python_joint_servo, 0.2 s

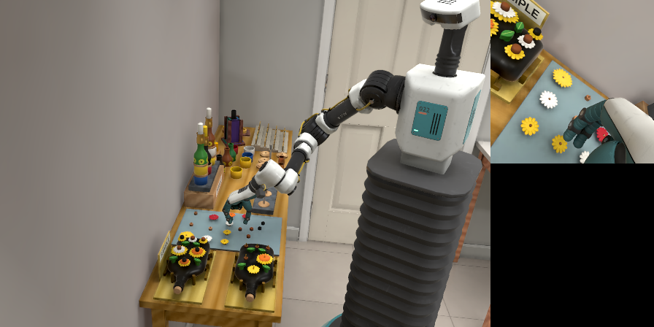R joints -25 45 105 3 -71 88, 300 -519 72, 0 0 -100, 40 -91 0, 37, tips 15 20 124, 23 73 126, 6 73 125, -10 40 66, -21 39 60. Torso joints 426. Base. Camera 1440 233 977, -75 -48 -45, -55 83 4
arm.servo_j([-0.432, 0.789, 1.837, 0.054, -1.246, 1.541])
arm.gripper.move(0.037)
arm.move_thumb(0.015, 0.020, 0.124)
arm.move_index(0.023, 0.073, 0.126)
arm.move_middle(0.006, 0.073, 0.125)
arm.move_ring(-0.010, 0.040, 0.066)
arm.move_little(-0.021, 0.039, 0.060)
torso.move(0.426)
base.move(0.000, 0.000, 0.000)

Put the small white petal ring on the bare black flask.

arm.servo_j([-0.502, 0.871, 1.754, 0.101, -1.163, 1.676])
arm.move_thumb(0.015, 0.021, 0.124)
arm.move_index(0.023, 0.073, 0.125)
